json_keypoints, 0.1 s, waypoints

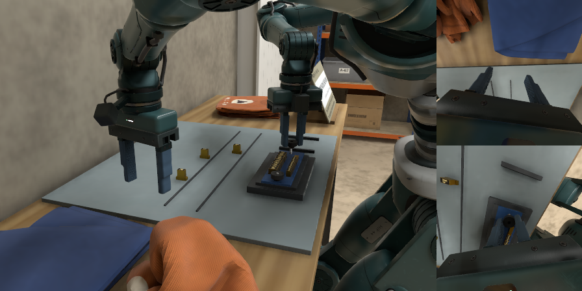R 232 -31 70, 0 0 -100, -86 -52 0, 24. L 414 301 90, 0 0 -100, 97 -25 0, 68. Base. Camera 98 796 355, 33 -88 -34, -94 -35 -1
{"right": {"points": [232.8, -31.3, 190.2, 251.5, -19.9, 70.2, 213.5, -42.9, 70.3]}, "left": {"points": [413.5, 301.6, 210.4, 456.3, 290.2, 90.4, 370.7, 312.5, 90.4]}, "base": [0.0, 0.0, 0.000]}

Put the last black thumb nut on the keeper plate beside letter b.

{"right": {"points": [232.8, -31.2, 186.5, 249.4, -21.1, 66.4, 215.6, -41.6, 66.5]}, "base": [0.0, -0.3, 0.000]}
